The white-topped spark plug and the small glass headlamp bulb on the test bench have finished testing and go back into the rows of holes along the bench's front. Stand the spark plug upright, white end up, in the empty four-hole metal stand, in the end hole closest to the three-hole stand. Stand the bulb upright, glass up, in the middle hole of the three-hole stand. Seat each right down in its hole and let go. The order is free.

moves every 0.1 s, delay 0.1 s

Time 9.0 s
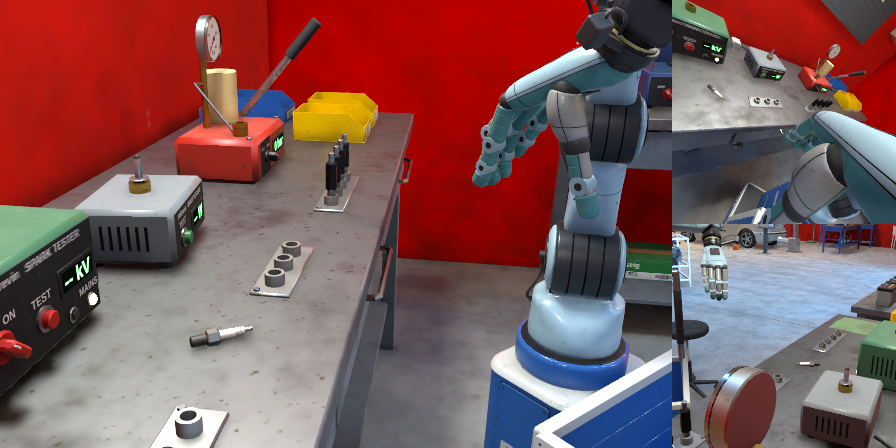C521 R553549423500600500442500582114t518487647i525624648m505625649r485625645l467623622e606492504

hold
Rm500498500
Ri497500500m500477498r500488501l500497501
Ri495500500m500448482r500451492l502474508
Ri494500499m502436454r502430465l507437495
Rm503454449r503441437l509428462
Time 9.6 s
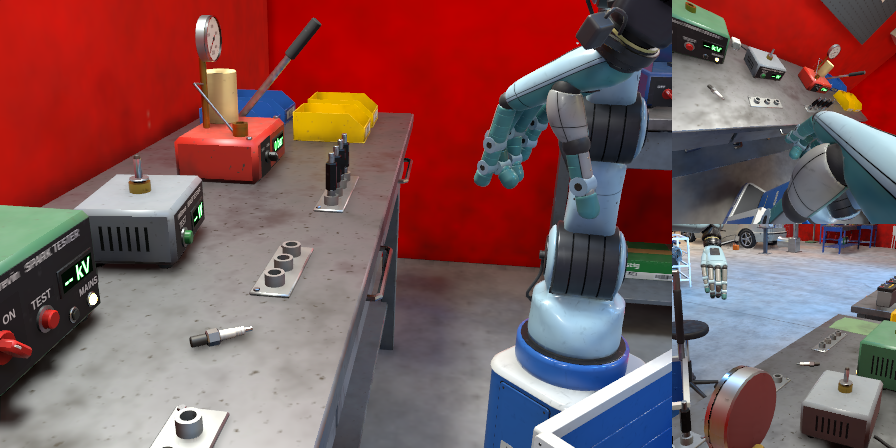C521 R553549423500600500442500582099t518487647i521623648m504584639r485591642l468606628e606492504

Rm502480464r503473445l506454446
Rr501495470l501487457
Rm500499492l500500483
Ri499501500r500500498l501501493
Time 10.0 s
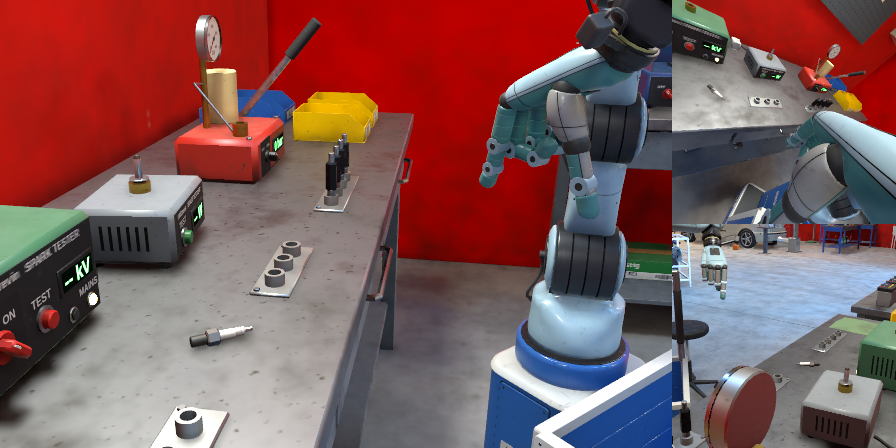C521 R553549423500600500442500582080t518487647i519619649m507551593r488548580l474545576e606492504

R494503501t500503501i499498500r500500499l501501496
R484507503t500507501i500494500
R469513505499501502500t500510501i500491500
R456517507498502503500t500511500i500490499
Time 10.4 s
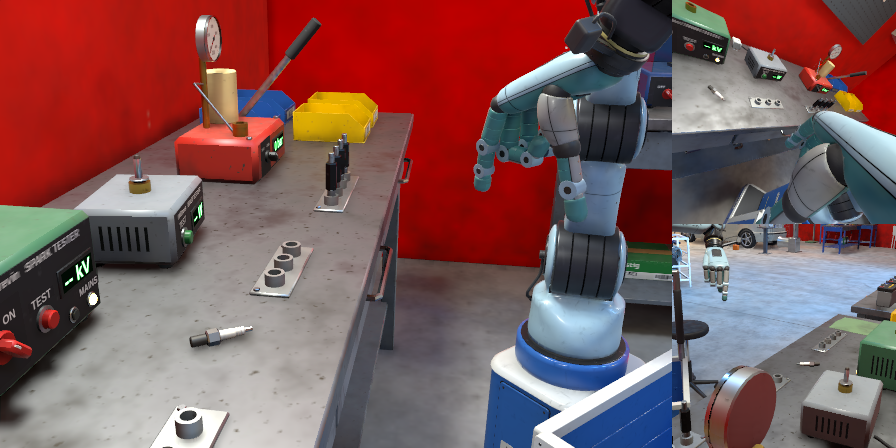C521 R551550423500600500442500582076t518490648i518616650m507552589r488548579l475546571e605492504

R447521509496503505500t500510500i500490500
R442523510496503506500t500510500i500490498
R441525511496504508500t500510499i500490492
R441525510496504508500t500510495i500490486
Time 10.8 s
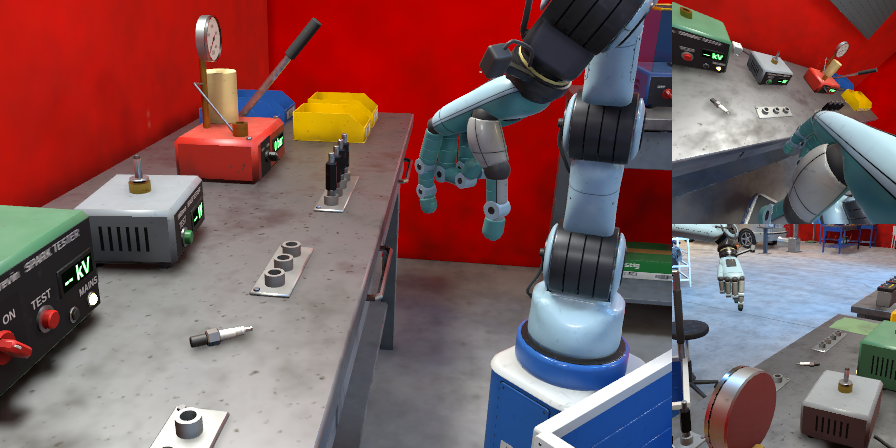C521 R531558426495600496445501584053t518505648i518600648m507552589r488548579l475546571e602493503

R441524510495504508500t500511488i501491483
R440525510495504508500t501511483i502491488
R440525511496504508500t501509485i502491494
R440525510496504509500t501508491i501491499
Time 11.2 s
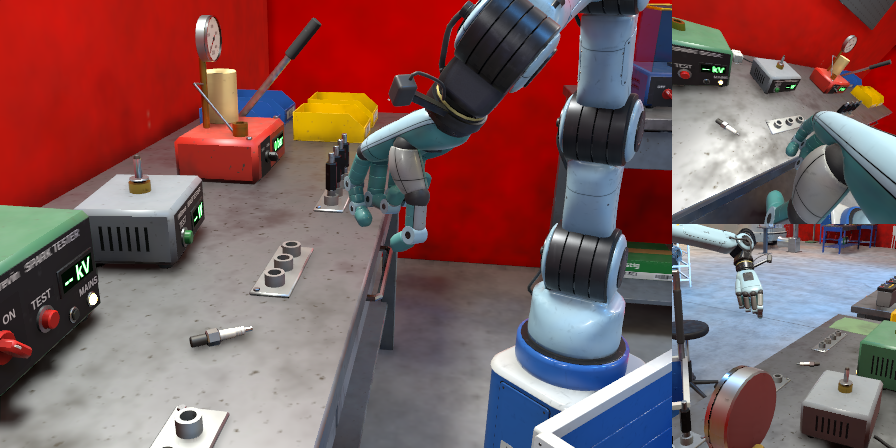C521 R509567429486599491449501586031t519520634i520587630m507552589r488548579l475546571e597494500

R441524510496504509500t500509497i500495500
R442526510496504509500t500506500i499500500
R446527510497504508500t500503499i501495498m500500498r500500498l500500499
R450529509497503508500t500499499i500498500m500500499r500501500l501500500
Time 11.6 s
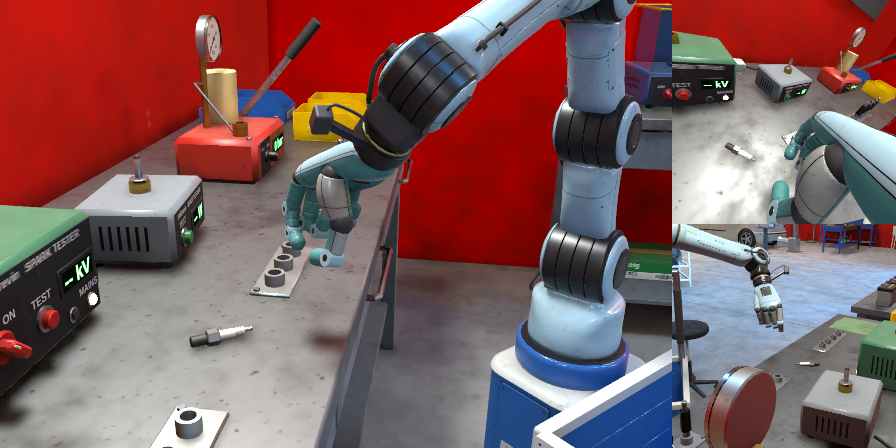C521 R488576433477597488454500589019t519529629i520582629m507552589r488548579l475546571e589496495

R456532507497503506500t501501500r500500501
R461533506497502505500t500503499i500498499r500500501
R469532505t501512497i502489496m500500497r500500497l500501498
R477528504t500501500i500500501m500500501r500500499l499500500
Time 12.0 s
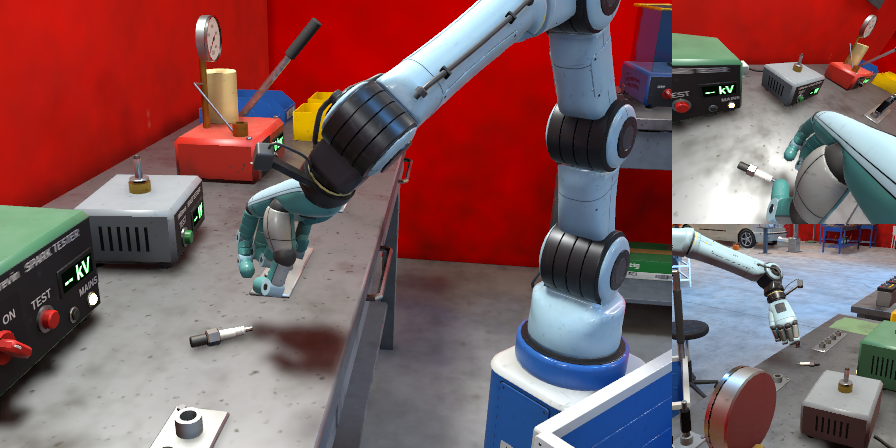C521 R472587435471595485456501590015t520532627i521578628m507551587r488548579l475546571e581500491

R486520502500500502500t501503500i500499500m500500501
Rt500496502i499506502r500500502l500500501
R498504500
Rl501500500
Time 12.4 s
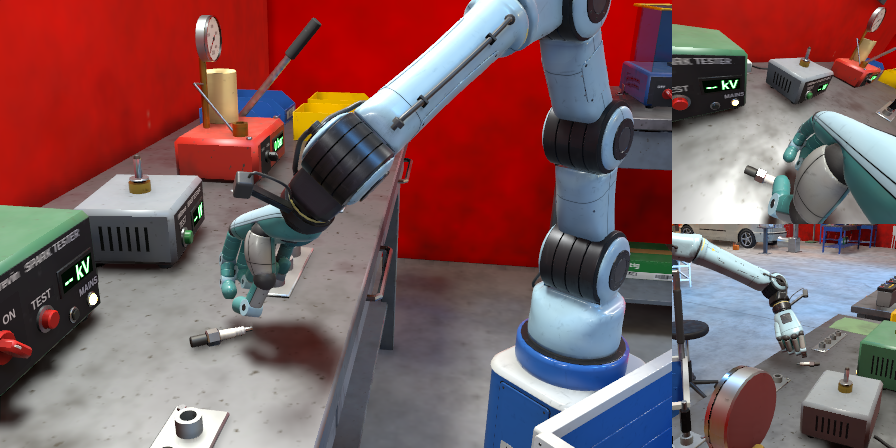C521 R467593436469594485456500590012t521534628i521577629m507551588r488548578l474547571e576502488

Rm500500501
hold
R497503499
R492508496
R486514493
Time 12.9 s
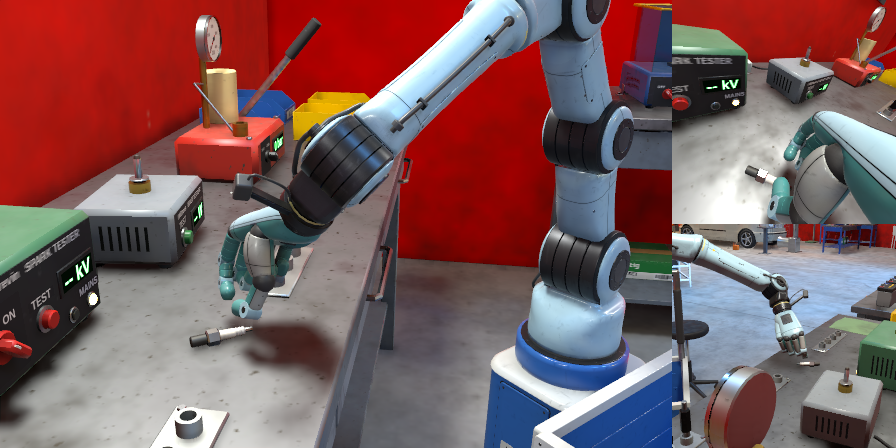C521 R467594436469594485456500590014t520533628i521579629m507551588r488548579l475547571e576502488

R483518491
R485519492
R490519495
R495515497
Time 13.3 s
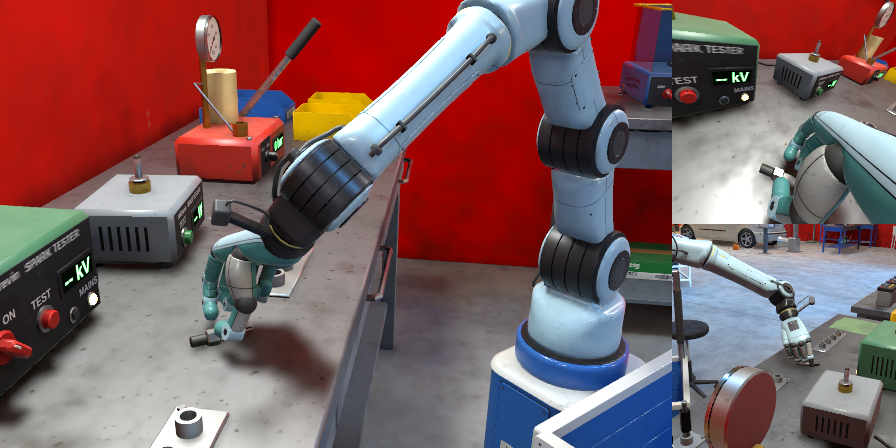C521 R461600433469594485456500590014t520533628i521579629m507551588r488548579l475547571e571506484

R498513499
R500510500
hold
hold
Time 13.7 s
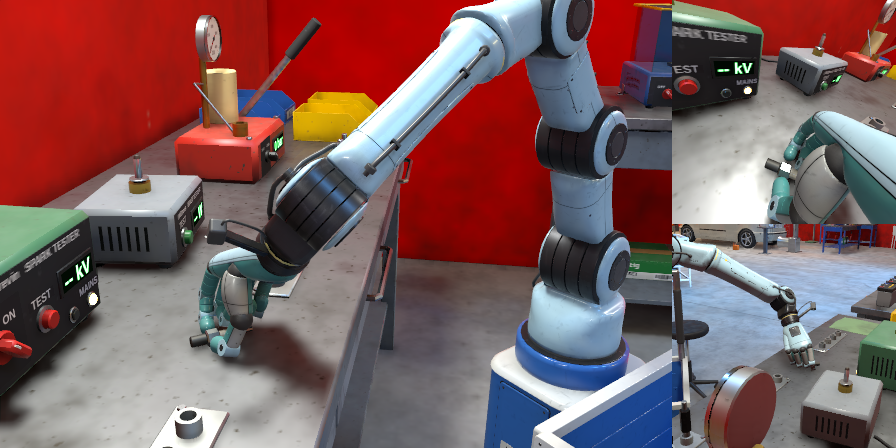C521 R460604432469594485456500590014t520533628i521579629m507551588r488548579l475547571e568507482

hold
Rt500504500i500497500
Rt500505500i500495500
hold
Ri501495500
Ri501495500
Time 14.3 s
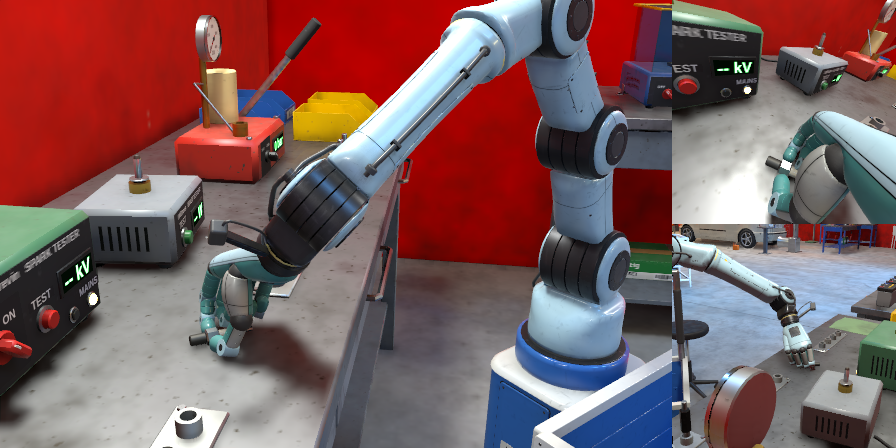C521 R461605432469594485456500590009t521537628i521575629m507551588r488548579l475547571e568507482

Rt499497500i500499500
Rt500500499i500498499m500501499r500500499l500500499
Rt500504498i500496497m500500496r500500496l500500497
Rt501506497i501494497l501500497
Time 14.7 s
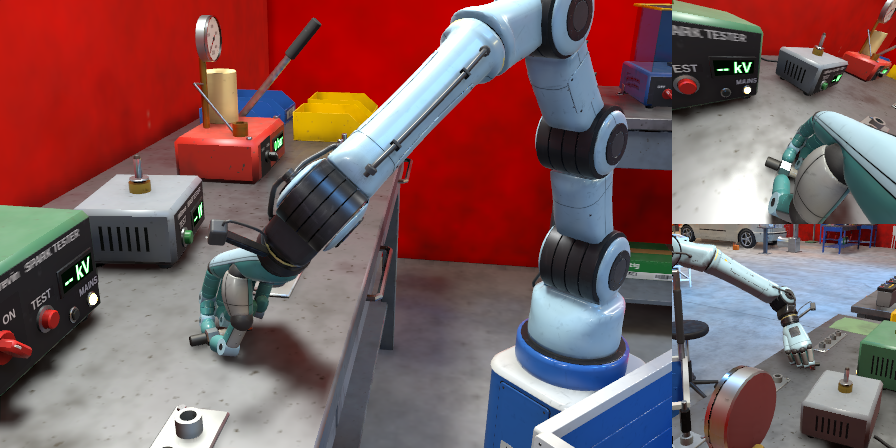C521 R461605433469594485456500590008t521536628i521573630m507551588r488548579l475547571e568507482

Rm500500496r500500496l501501497
R500496500t500505499i500496499m500500496r500500497l501501497
R500491500t500502500i500498500m500500496r500500497l501501497
R500484499m500500496r500500497l500500497
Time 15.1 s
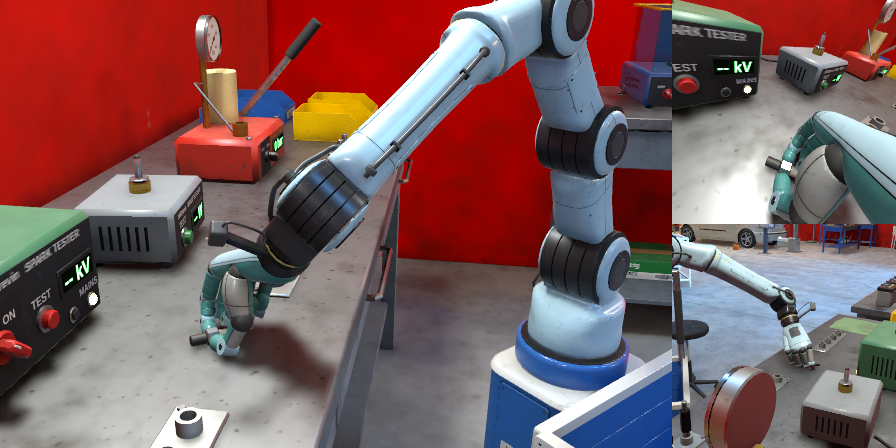C521 R461605432469594485456500590006t521537627i521572629m507552583r488548574l475547567e568507482

R500480499m500500496r500501497l500501497
R500477500t501504499i501497499m500501497
R500476500
R500480500r499502499
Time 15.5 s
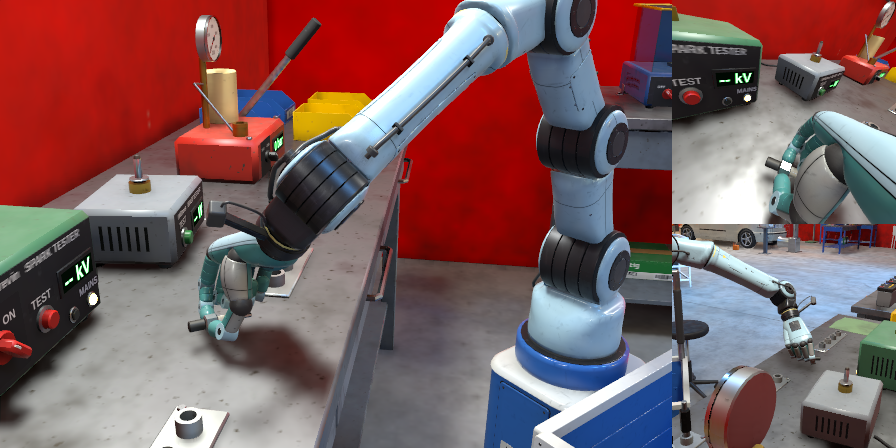C521 R460599432469594485456500590007t521537627i521572629m507552578r489548570l475548563e570506483

hold
hold
R500499500500501500500
hold
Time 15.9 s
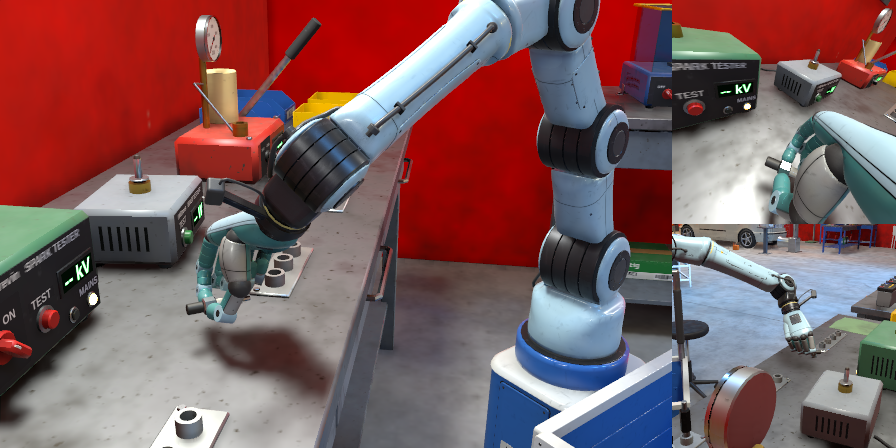C521 R460593432469594485456500590007t521538628i522572630m507553577r488550569l475549563e571505484

hold
R500499500
R500494496501498498500
R500488491502495495500
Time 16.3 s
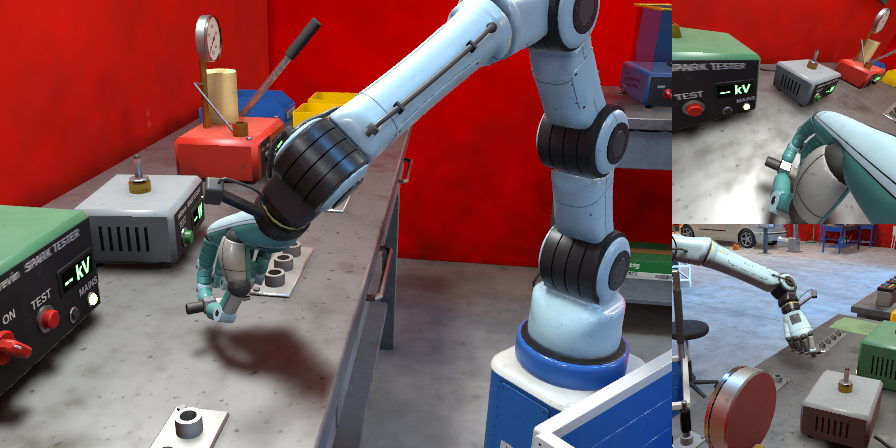C521 R460593432469594485457500590007t521538628i522572630m507553577r488550569l475549563e571505484

R500484487505491491500
R500485486507489488500
R500487486508487487500
R499489487509486486500
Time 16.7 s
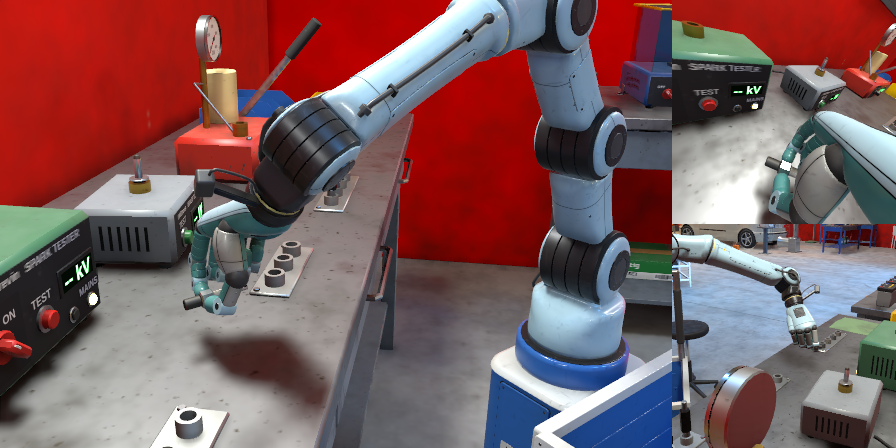C521 R461589429479597488449500586007t521538628i522572630m507553577r488550569l475549563e569506482

R499490487509486486500
R499492486510486487500
R499493485511486488500
R500494485511486488500
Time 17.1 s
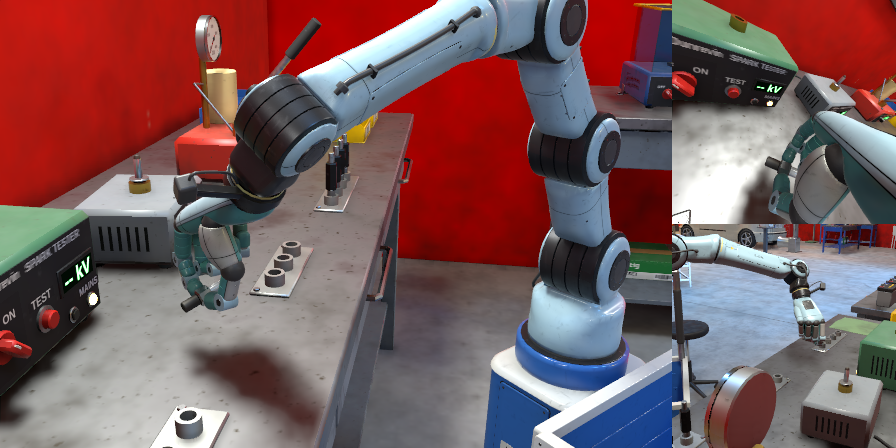C521 R461586424497600497435500576007t521538628i522572630m507553577r488550569l475549563e565509478

R499495484512486488500
R500494484512486488500
R500496483513486489500
R500497484514486490500i500496499
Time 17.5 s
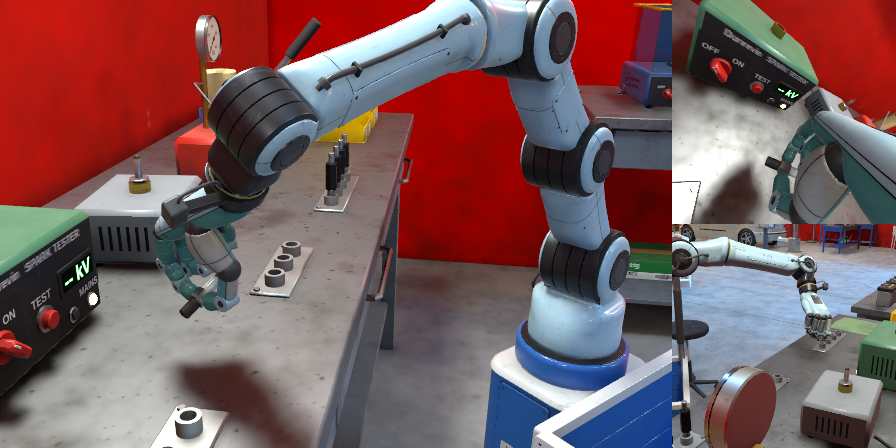C521 R462583419511599513423500564007t521538628i522572630m507553577r488550569l475549563e560514471

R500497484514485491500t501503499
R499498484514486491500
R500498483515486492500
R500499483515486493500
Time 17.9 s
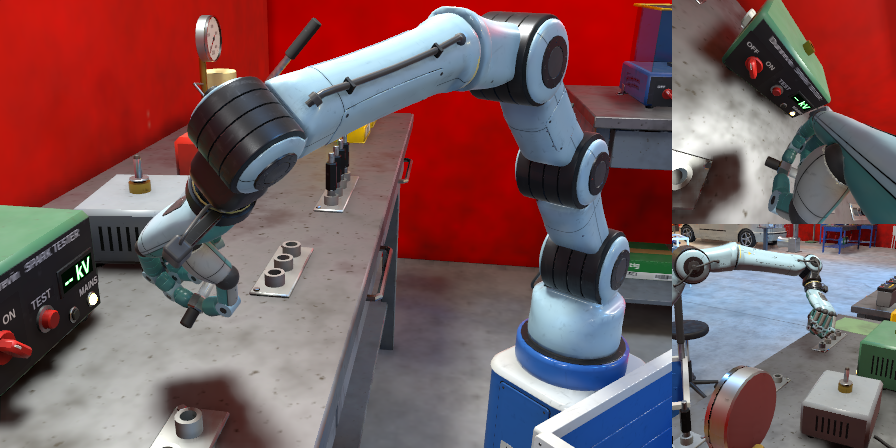C521 R462582415518594529414500551007t522537628i521572630m507553577r488550569l475549563e555521463

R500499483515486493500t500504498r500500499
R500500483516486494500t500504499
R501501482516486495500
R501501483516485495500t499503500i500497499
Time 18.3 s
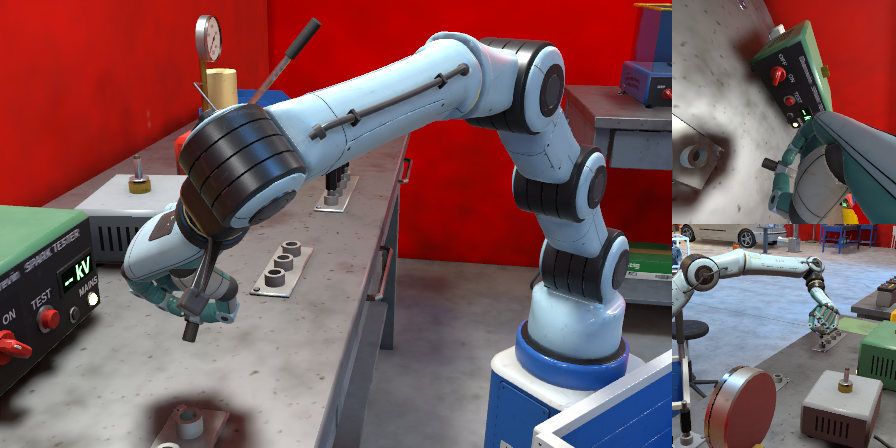C521 R462581409519583552406501534004t522539627i522570629m507553577r488550569l475549563e553528455

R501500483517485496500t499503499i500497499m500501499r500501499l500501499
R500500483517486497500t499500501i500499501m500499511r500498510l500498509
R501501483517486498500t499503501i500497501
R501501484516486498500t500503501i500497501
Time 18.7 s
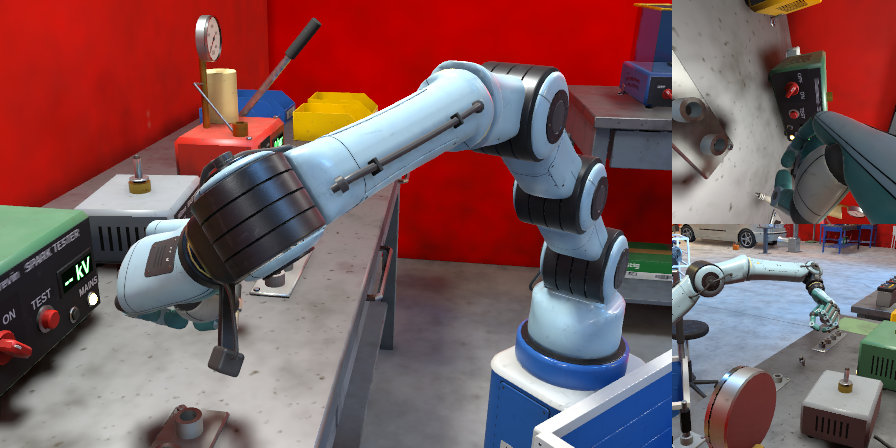C521 R462581405513572568402501519000t521543626i522567628m507553577r488550569l474549562e553534447

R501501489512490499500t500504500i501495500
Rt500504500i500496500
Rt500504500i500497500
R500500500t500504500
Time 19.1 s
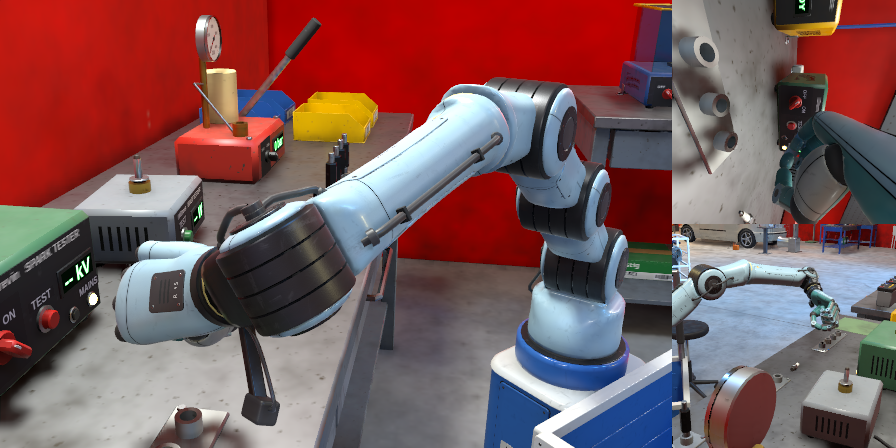C521 R462580400504559581400501504000t521546628i523564630m508551588r488548579l474547571e554537443

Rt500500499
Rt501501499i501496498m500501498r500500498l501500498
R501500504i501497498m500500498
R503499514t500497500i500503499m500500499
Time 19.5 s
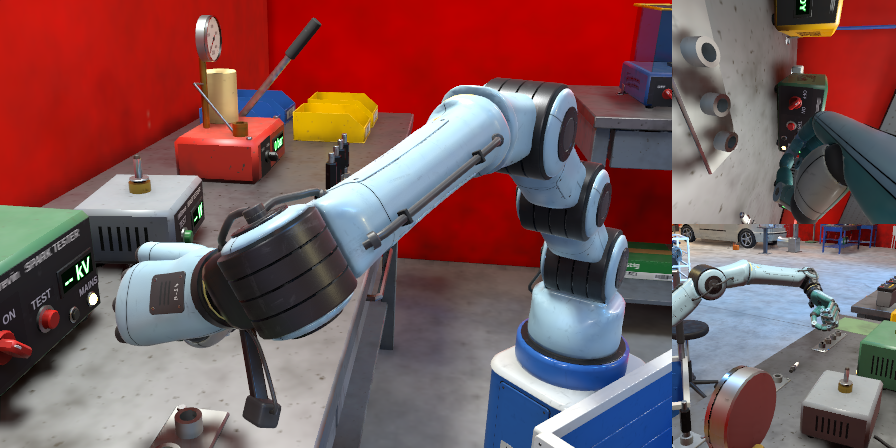C521 R462580400503558581400501504000t521547628i522562630m508551588r488548578l474547571e554537443

R506499527t499490502i498512500m500500501r500500501l500500501
R510498543t500486501i498516500m500500502r500500502
R512498555500499500500
R514497562t500494499
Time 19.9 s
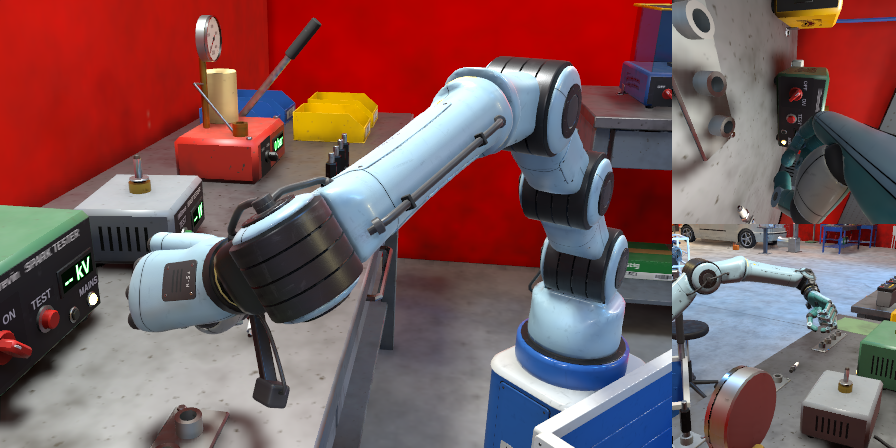C521 R463580408503558582400501504005t520539629i521572630m508552587r488548578l475547571e557530449

R514500563
R514505561500500500500
R513511556
R512519550
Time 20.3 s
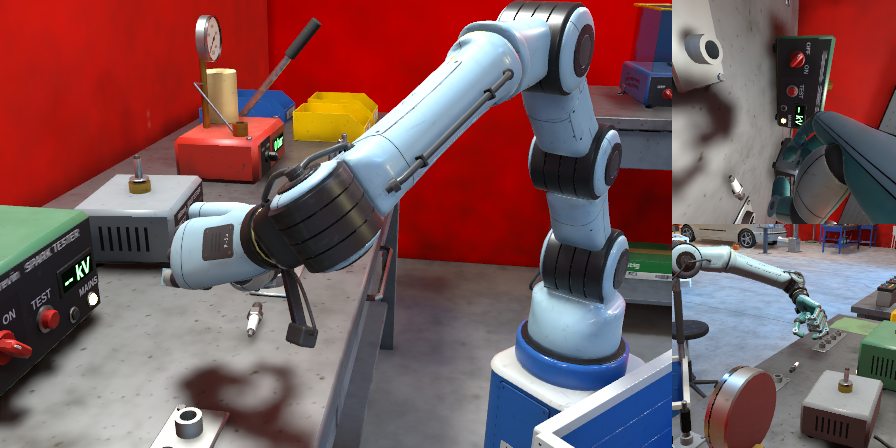C521 R468580430502558582400500503014t520533628i521578630m508552588r488548579l475547571e565515466

R510524541500499500500
R507525530
R504521520
R502513510
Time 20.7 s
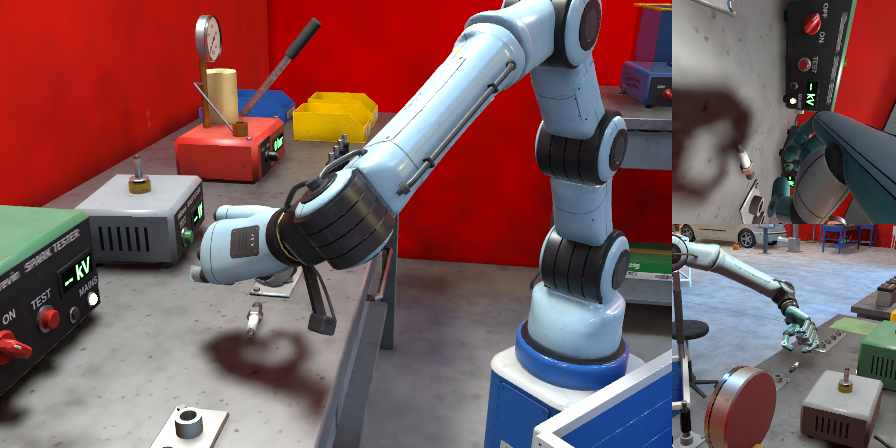C521 R471588446501557582400500502014t520533628i521578630m508552588r488548579l475547571e569509475

hold
hold
hold
R501509500
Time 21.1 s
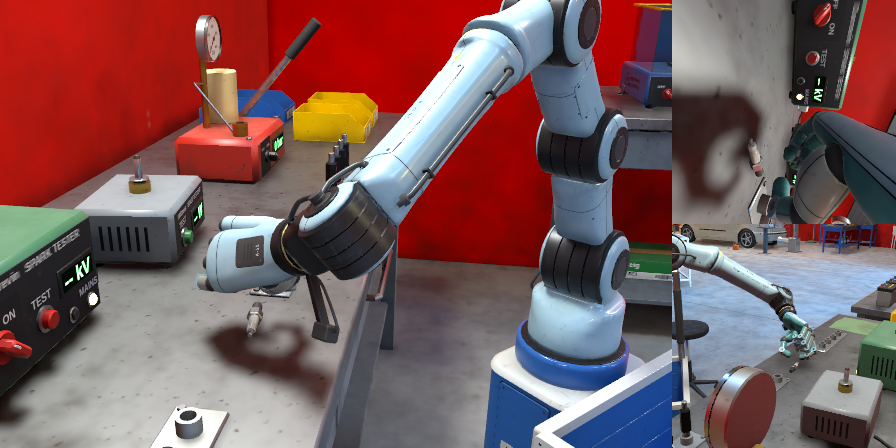C521 R472591448501558582400500502014t520533628i521578630m508552588r488548579l475547571e569509476

R501518500
R500524500
R500523500
R500520500
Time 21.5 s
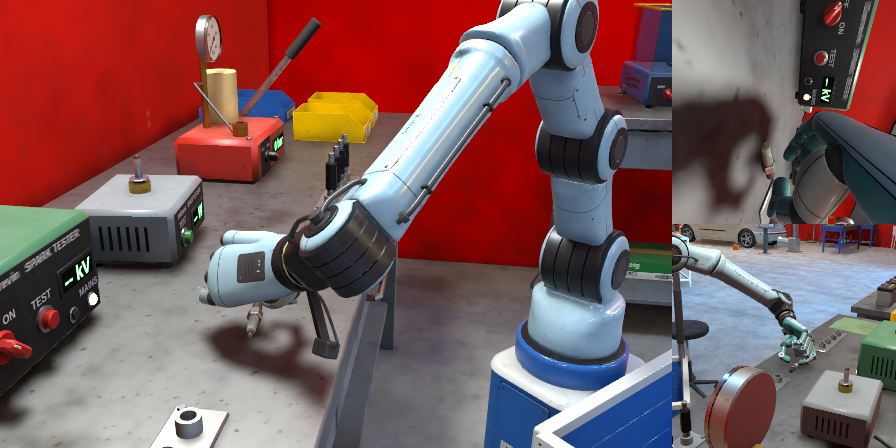C521 R472597448502558582400500502014t520533628i521578630m508552588r488548579l475547571e568510475

R500516500
R500510500
hold
hold
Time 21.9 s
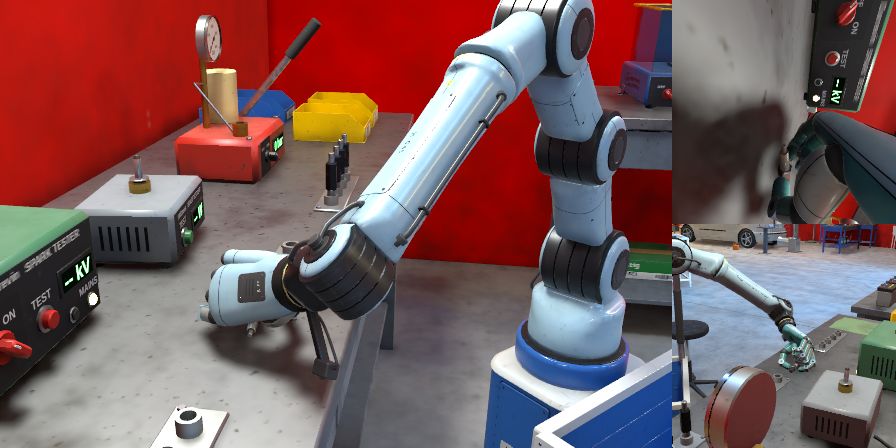C521 R472602448502557582400500502014t520533628i521578630m508552588r488548579l475547571e566512473

Rt501501500i500498500
Rt501505500i500495500
hold
Ri501495500
Ri501495500
